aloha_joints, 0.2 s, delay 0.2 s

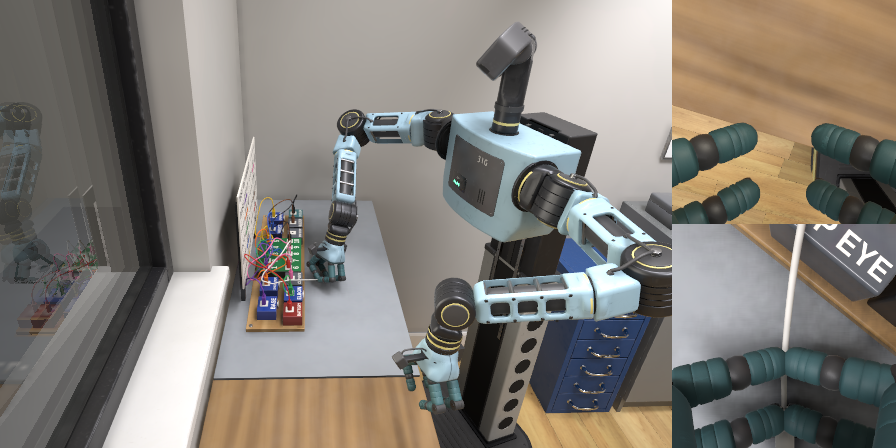R joints 79 55 -119 114 -132 48 -33, 430 -196 5, 29 11 -95, 36 -93 0, 0, tips 19 -5 109, 19 6 109, -19 6 108, -19 -6 108. L joints 103 81 -118 112 -97 70 -58, 435 380 135, 12 0 -99, 0 -100 0, 27, tips 19 22 109, 19 -21 109, -19 -22 109, -19 21 109. Torso joints 740. Base. Camera 839 910 854, -33 -81 -48, -93 35 4
[1.802, 1.420, -2.051, 1.950, -1.699, 1.220, -1.019, 0.24, 0.019, 0.022, 0.109, 0.019, -0.021, 0.109, -0.019, -0.022, 0.109, -0.019, 0.021, 0.109, 1.385, 0.955, -2.080, 1.990, -2.298, 0.836, -0.571, 0.00, 0.019, -0.005, 0.109, 0.019, 0.006, 0.109, -0.019, 0.006, 0.108, -0.019, -0.006, 0.108, 0.740, 0.000, 0.000, 0.000]

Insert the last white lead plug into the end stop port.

[1.802, 1.421, -2.051, 1.950, -1.699, 1.220, -1.019, 0.24, 0.019, 0.022, 0.109, 0.019, -0.021, 0.109, -0.019, -0.022, 0.109, -0.019, 0.021, 0.109, 1.433, 0.992, -2.065, 2.048, -2.253, 0.879, -0.597, 0.00, 0.019, 0.003, 0.104, 0.019, -0.005, 0.100, -0.019, -0.003, 0.101, -0.019, 0.002, 0.101, 0.740, 0.000, 0.000, 0.000]
